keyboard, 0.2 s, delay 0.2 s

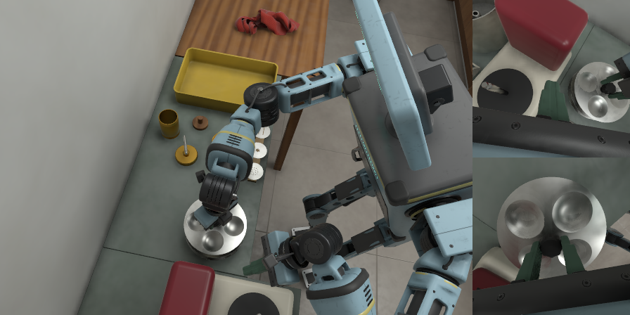R 6 986 351, -1 100 1, 73 -1 68, 31. L 88 886 193, -63 77 -10, -17 -1 99, 0. Base. Camera 1107, 6 87 49, 100 -6 0

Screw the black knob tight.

R> f4 e7 x10
